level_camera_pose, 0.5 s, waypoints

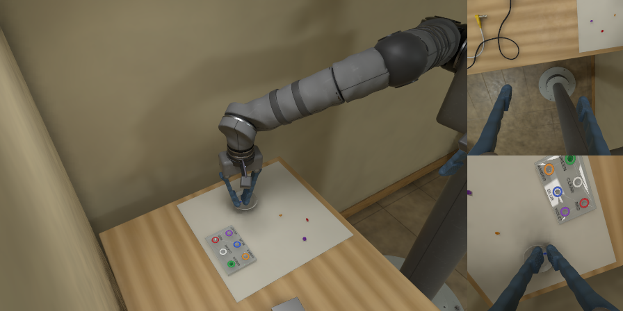R 6 730 644, 0 100 -1, -96 -1 -28, 7. L 429 506 448, 0 100 0, -21 0 98, 124. Camera 778, -1 66 75, 100 2 0
R501683411500600499404499472007 L607627362500600500479500598124

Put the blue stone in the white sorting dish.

R504690418500600500404500472005
